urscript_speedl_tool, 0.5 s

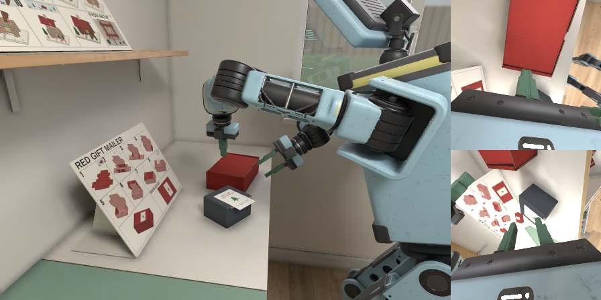R 138 384 897, -82 55 -14, 56 77 -29, 38. L 0 376 1025, 6 99 16, 94 1 -35, 0. Base. Camera 535, 1 34 94, 100 -2 0

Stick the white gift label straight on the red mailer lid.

speedl(in_tool([-0.103, 0.030, 0.019, 0.47, -0.20, -0.07]), a=5) # right
rq_move(181) # right
speedl(in_tool([0.000, 0.000, 0.000, 0.00, 0.00, 0.00]), a=5) # left
rq_move(254) # left
set_base([0.000, 0.000, 0.000])
